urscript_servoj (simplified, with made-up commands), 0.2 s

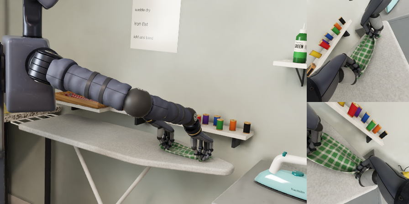R joints 71 43 -89 71 -109 36 -164, 681 -258 898, 4 2 -100, 94 34 4, 0, tips 17 50 120, 21 60 126, 4 53 123, -13 52 122, -28 54 110. L joints 63 0 -81 71 25 -70 67, 603 -108 900, 4 -1 -100, -99 15 -4, 0, tips 16 -49 120, 20 -58 125, 5 -53 123, -13 -51 122, -28 -53 110. Torso joints 758. Base. Camera -148 -1472 1403, 44 88 -19, 90 -43 7
right: servoj([1.2446, 0.7579, -1.5604, 1.2427, -1.9048, 0.6197, -2.8705])
right: rq_move(255)
right: set_thumb([0.017, 0.050, 0.120])
right: set_index([0.021, 0.060, 0.126])
right: set_middle([0.004, 0.053, 0.123])
right: set_ring([-0.013, 0.052, 0.122])
right: set_little([-0.028, 0.054, 0.110])
left: servoj([1.0910, 0.0020, -1.4198, 1.2311, 0.4427, -1.2262, 1.1749])
left: rq_move(255)
left: set_thumb([0.016, -0.049, 0.120])
left: set_index([0.020, -0.058, 0.125])
left: set_middle([0.005, -0.053, 0.123])
left: set_ring([-0.013, -0.051, 0.122])
left: set_little([-0.028, -0.053, 0.110])
set_torso([0.758])
set_base([0.000, 0.000, 0.0000])

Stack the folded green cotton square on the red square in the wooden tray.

right: servoj([1.2649, 0.7613, -1.5550, 1.2542, -1.8990, 0.6443, -2.8682])
right: set_thumb([0.020, 0.076, 0.103])
right: set_index([0.019, 0.034, 0.115])
right: set_middle([0.004, 0.047, 0.119])
right: set_ring([-0.013, 0.051, 0.122])
right: set_little([-0.028, 0.053, 0.110])
left: servoj([1.1069, 0.0088, -1.4060, 1.2516, 0.4574, -1.2482, 1.1637])
left: set_thumb([0.021, -0.076, 0.103])
left: set_index([0.020, -0.034, 0.114])
left: set_middle([0.004, -0.046, 0.119])
left: set_ring([-0.013, -0.052, 0.122])
left: set_little([-0.027, -0.053, 0.110])
set_base([0.000, 0.000, -0.0004])
